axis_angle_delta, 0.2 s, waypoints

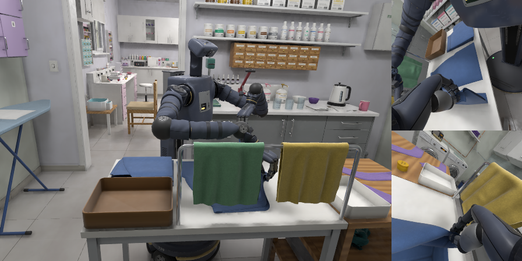R 604 -290 136, 13 2 -99, 97 18 14, 0, tips 16 31 124, 22 46 124, 6 45 125, -12 47 122, -28 49 109. L 366 27 215, 18 14 -97, 38 90 20, 0, tips 15 -55 121, 21 -69 125, 4 -71 125, -13 -63 121, -28 -66 109. Base. Camera 818 -1235 614, -49 81 -31, 85 53 4

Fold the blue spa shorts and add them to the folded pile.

right position: 1.3 -0.1 0.0; rotation: -0.65 -0.76 0.02 0.1; thumb: 0.3 2.9 -1.2; index: -0.3 -1.4 -0.8; middle: -0.1 -0.7 -0.4; ring: 0.0 0.0 0.0; little: 0.0 0.0 0.0
left position: 1.3 -0.1 0.0; thumb: 0.3 -2.0 -1.1; index: -0.1 1.7 -0.5; middle: 0.0 0.9 -0.3; ring: 0.0 -0.3 0.1; little: 0.0 0.0 0.0
base: -1.1 0.0 0.0
